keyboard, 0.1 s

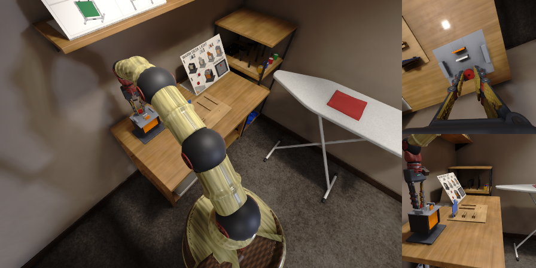R -358 776 704, 0 100 0, -88 0 -48, 25. Camera 945, 0 82 57, 100 0 0

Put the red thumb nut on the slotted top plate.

> e11 x9
